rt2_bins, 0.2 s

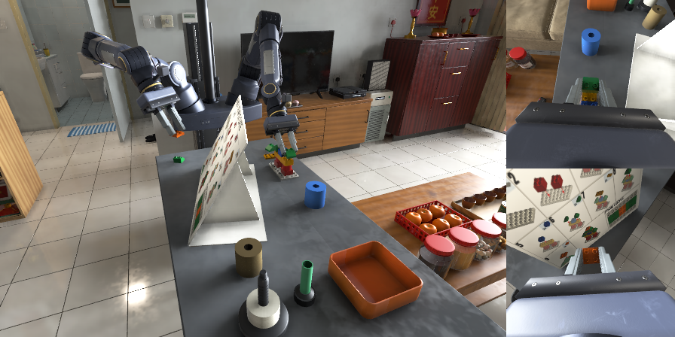R 622 -287 201, 45 32 -83, 59 -81 1, 31. L 705 55 100, 75 -8 -65, -10 -99 0, 31. Base. Camera 1443 -394 483, -81 35 -47, 40 91 -2

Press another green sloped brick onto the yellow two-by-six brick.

0 128 128 128 128 128 128 254 128 128 123 128 128 128 207 128 128 128
